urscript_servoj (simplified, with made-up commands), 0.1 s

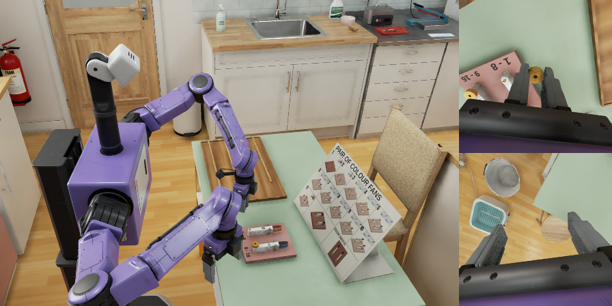R joints 152 78 48 125 -27 -123 129, 383 -317 1052, 0 0 -100, 68 74 0, 94. L joints 117 29 55 107 -50 -76 63, 461 96 893, 0 0 -100, 41 91 0, 22. Torso joints 717. Base. Camera 372 -1056 1910, 3 83 -56, 100 -3 1
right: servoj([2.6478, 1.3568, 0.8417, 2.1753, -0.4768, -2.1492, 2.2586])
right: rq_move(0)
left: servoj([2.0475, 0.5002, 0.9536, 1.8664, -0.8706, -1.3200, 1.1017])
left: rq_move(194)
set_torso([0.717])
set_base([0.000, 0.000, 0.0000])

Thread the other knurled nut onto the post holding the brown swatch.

left: servoj([2.0536, 0.3854, 0.9419, 1.7838, -0.8192, -1.2842, 1.2822])
left: rq_move(255)
